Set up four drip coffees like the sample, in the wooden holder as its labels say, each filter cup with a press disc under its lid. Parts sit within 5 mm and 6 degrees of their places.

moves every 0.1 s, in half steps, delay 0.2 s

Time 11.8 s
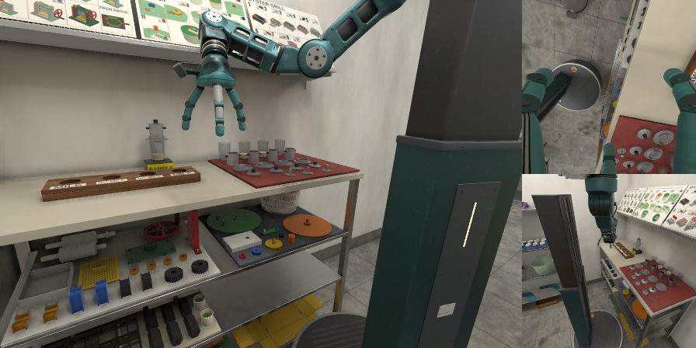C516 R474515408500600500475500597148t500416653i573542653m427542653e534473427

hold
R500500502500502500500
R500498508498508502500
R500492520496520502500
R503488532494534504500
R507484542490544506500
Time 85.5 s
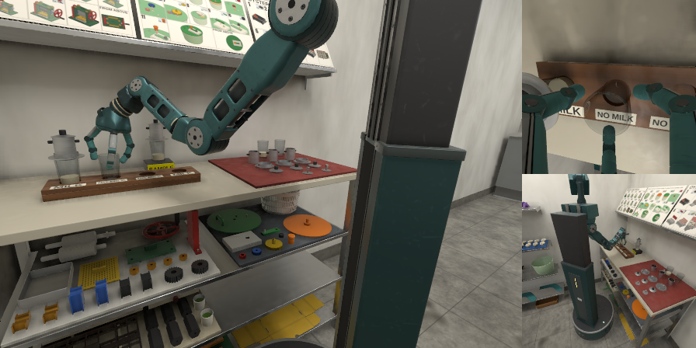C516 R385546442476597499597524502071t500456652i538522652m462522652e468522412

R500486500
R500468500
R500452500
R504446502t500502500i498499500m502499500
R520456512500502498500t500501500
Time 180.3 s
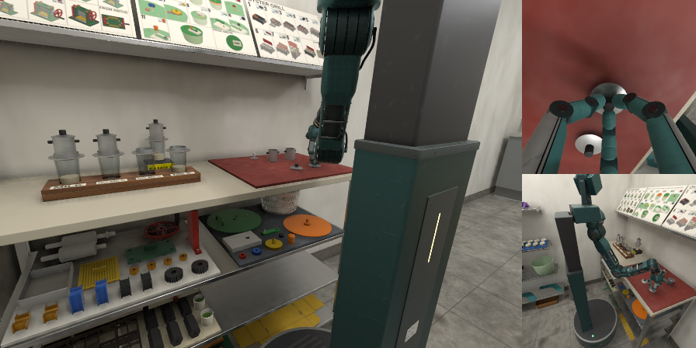C516 R564558522500600500537500407012t500486654i512507654m487508654e557534450

R494468510500494500500i486492491
R483460528500486500500i486492492
R477464536500482500500
R479476534500482500500
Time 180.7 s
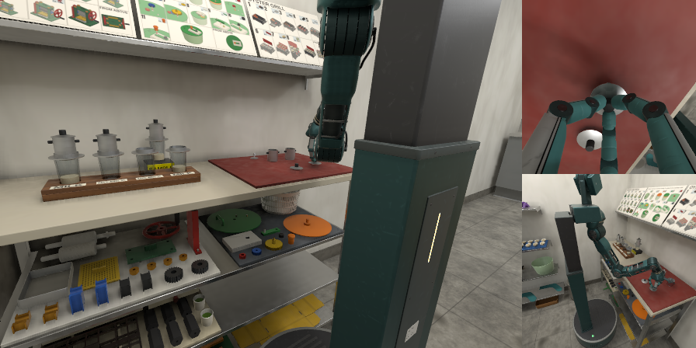C516 R563555523500600500538500408010t500487652i511506652m488507652e558533452

R477482534500480500500
R473478544500476500500
R465470559500470500500
R459468569502466500500
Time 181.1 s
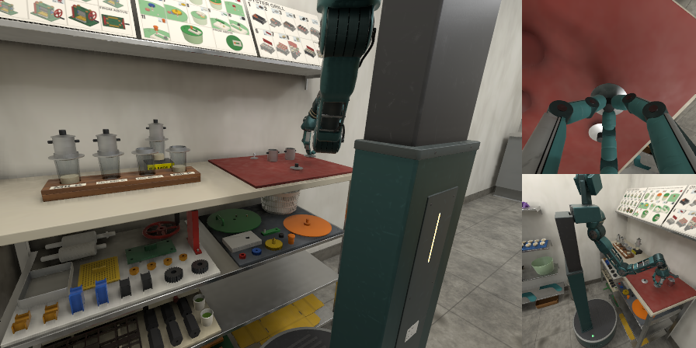C516 R558549531500600500551500414010t500487652i511506652m488507652e557527461

R455466571502464500500
R455466571500462500500
R457468571500464502500
R461476565502466502500
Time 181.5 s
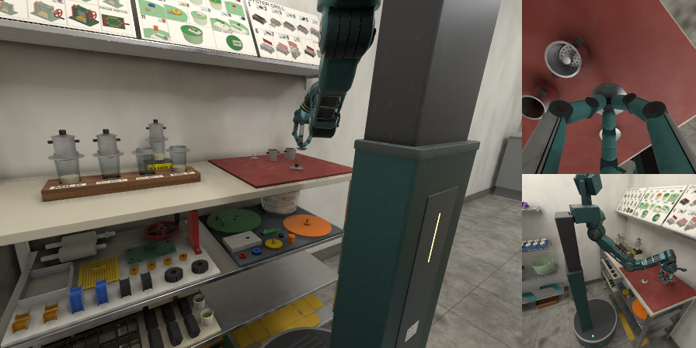C516 R550542545501600500570499429010t500487652i511506652m488507652e555514473

R469486553502472500500
R479500532502482500500
R490508516502492502500
hold
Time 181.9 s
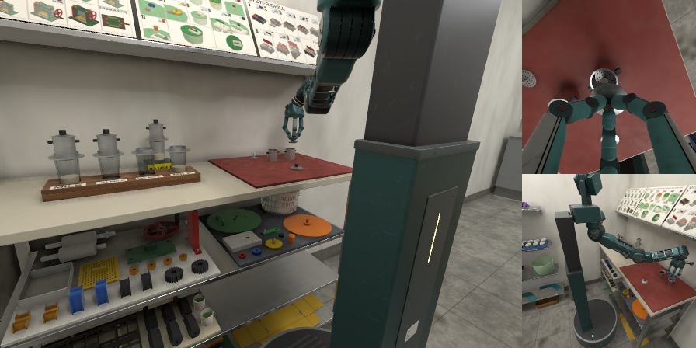C516 R542537558500600499586499449010t500487652i511506652m488507652e552494485

R500502502
hold
hold
R500512500
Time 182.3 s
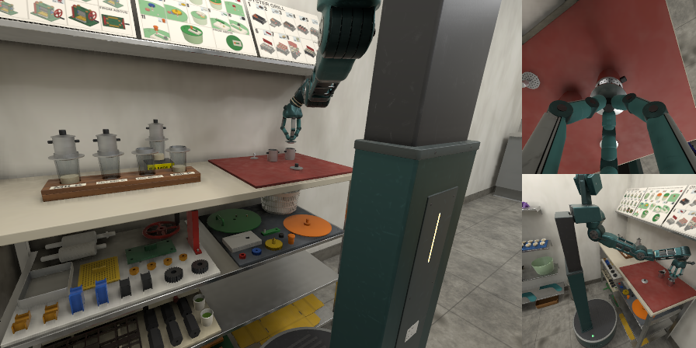C516 R540538560500600500588500452010t500487652i511506652m488507652e552490487

R500524500
R502528500
R502524500
R500520500
